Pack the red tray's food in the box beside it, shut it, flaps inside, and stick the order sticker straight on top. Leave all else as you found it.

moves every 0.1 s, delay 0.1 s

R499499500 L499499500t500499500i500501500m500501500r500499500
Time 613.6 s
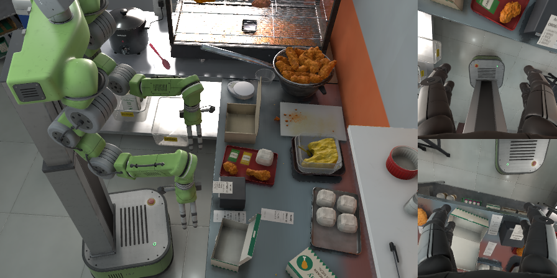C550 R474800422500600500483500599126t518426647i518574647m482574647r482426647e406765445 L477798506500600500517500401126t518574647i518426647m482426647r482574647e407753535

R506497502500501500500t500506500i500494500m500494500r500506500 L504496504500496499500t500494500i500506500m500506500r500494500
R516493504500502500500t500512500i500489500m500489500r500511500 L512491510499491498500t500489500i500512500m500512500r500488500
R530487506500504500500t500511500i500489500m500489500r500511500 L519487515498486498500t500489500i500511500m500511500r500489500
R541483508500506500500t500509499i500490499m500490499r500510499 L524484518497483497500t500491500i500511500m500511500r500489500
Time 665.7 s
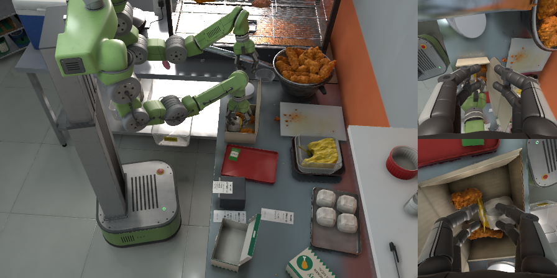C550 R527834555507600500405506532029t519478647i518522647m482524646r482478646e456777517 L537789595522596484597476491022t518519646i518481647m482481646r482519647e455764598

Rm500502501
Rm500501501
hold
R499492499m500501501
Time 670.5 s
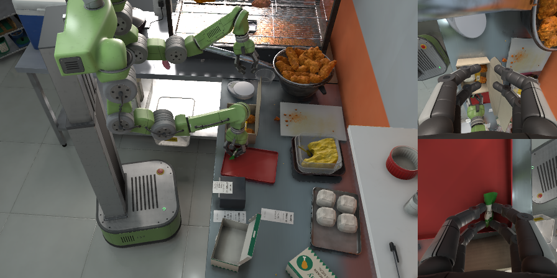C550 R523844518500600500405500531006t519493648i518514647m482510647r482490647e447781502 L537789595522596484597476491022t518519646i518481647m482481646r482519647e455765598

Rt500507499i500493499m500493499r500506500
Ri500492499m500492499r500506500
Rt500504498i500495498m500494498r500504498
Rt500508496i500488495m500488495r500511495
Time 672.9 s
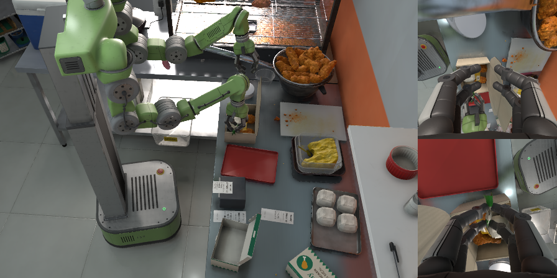C550 R524824542504600499405504531001t519496648i518513648m482509648r482491648e453774513 L537789595522596484597476491022t518519646i518481647m482481646r482519647e455765598

R503505546
R502511538501500498500
R502515526
R501518514
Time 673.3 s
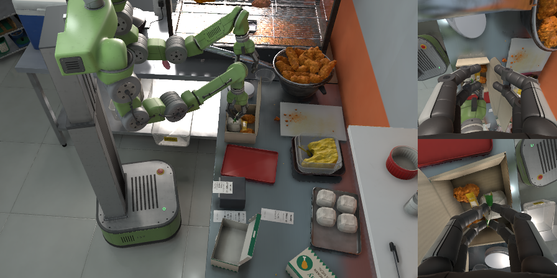C550 R526827561506600499405506531001t518496648i518513648m482509648r482491648e457774521 L537789595522596484597476491022t518519646i518481647m482481646r482519647e455765598

R500517506
R499514502
R499507500t500502498i500493497m500494497r500505497
R499503499t500491499i500502498m500505498r500495498
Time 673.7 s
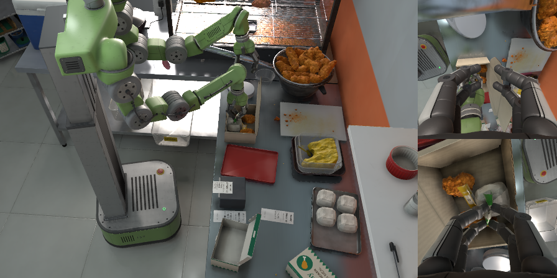C550 R526833563507600499405507532001t518496648i518513648m482509648r482491648e457776522 L537789595522596484597476491022t518519646i518481647m482481646r482519647e455765598

Rt500484499i500509499m500512499r500488499
R499500499t500484499i500511500m500514499r500486499
Ri500509500m500510500r500490500
Ri500507501
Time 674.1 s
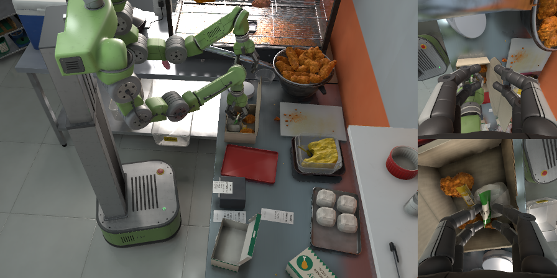C550 R526833563507600499405507531024t518479646i518519646m482519646r482480646e457776522 L537789595522596484597476491022t518519646i518481647m482481646r482519647e455765598

Ri500505501r500499500
Ri500504501
Rt500502499i500497499m500496499r500504499
Rt500504500i500494499m500494499r500506499
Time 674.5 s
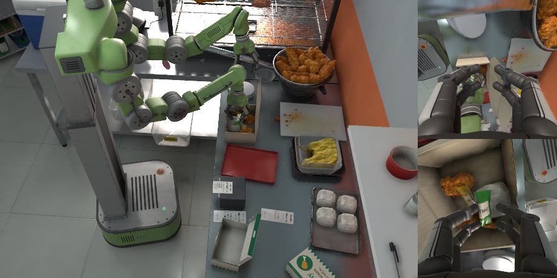C550 R526833563507600499405507531030t518477646i518523646m482522646r482478646e457776522 L537789595522596484597476491022t518519646i518481647m482481646r482519647e455765598

Rt500503500i500495499m500496499r500504499
Rm500497500r500503500
Rt500502500i500497500m500497500r500503500
Ri500498500m500498500r500501500
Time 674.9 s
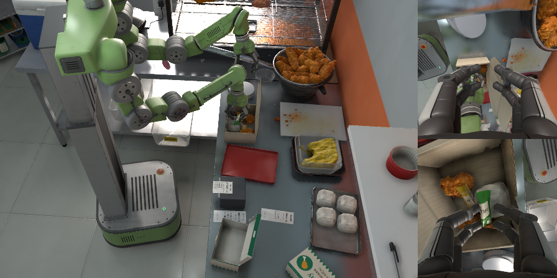C550 R526833563507600499405507531022t518481646i518518645m482517645r482483645e457776522 L537789595522596484597476491022t518519646i518481647m482481646r482519647e455765598

Ri500498500r500501500
Rt500501500i500498500m500499500r500501500
hold
Ri500499500m500500501r500500501
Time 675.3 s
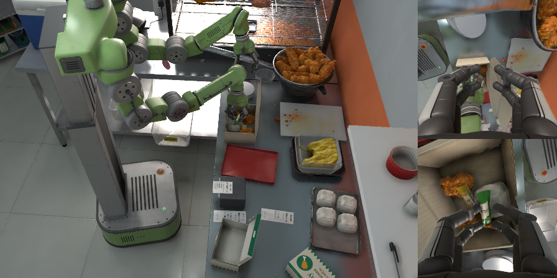C550 R526833563507600499405507531019t518482646i518518646m482515645r482484645e457776522 L537789595522596484597476491022t518519646i518481647m482481646r482519647e455765598

hold
hold
hold
hold
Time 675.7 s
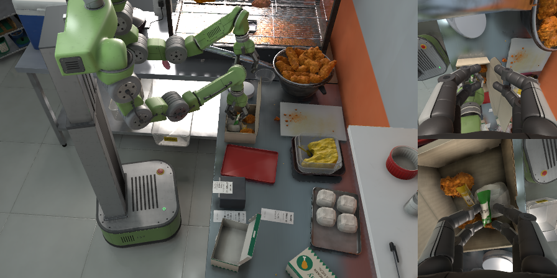C550 R526833563507600499405507531019t518482646i518518646m482516646r482484646e457776522 L537789595522596484597476491022t518519646i518481647m482481646r482519647e455765598

hold
hold
hold
hold
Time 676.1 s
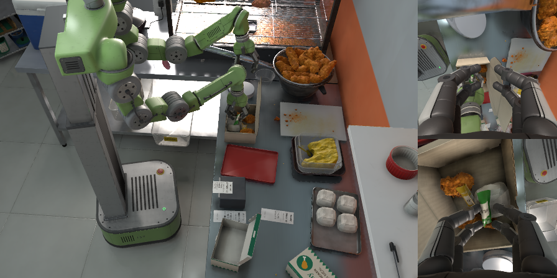C550 R526833563507600499405507531019t518482646i518518646m482516646r482484646e457776522 L537789595522596484597476491022t518519646i518481647m482481646r482519647e455765598

hold
Rm500501500
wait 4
Ri500499500
hold
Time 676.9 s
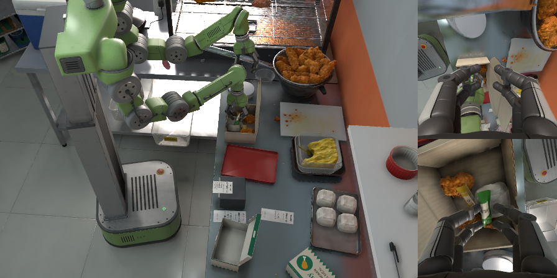C550 R526833563507600499405507531020t518482646i518518646m482516646r482484646e457776522 L537789595522596484597476491022t518519646i518481647m482481646r482519647e455765598

hold
hold
hold
hold
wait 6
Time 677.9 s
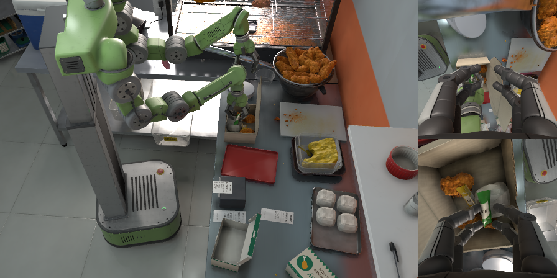C550 R526833563507600499405507531020t518482646i518518646m482516646r482484646e457776522 L537789595522596484597476491022t518519646i518481647m482481646r482519647e455765598

R499497499500500499500 L500500499500500501500
R499486499500499496500 L507505496499500505500
R500472499501497493500t500502500i500497499m500498499r500502499 L516510493497500510500
R502457499501496490500t500505499i500492498m500493498r500507498 L525514490496500514500
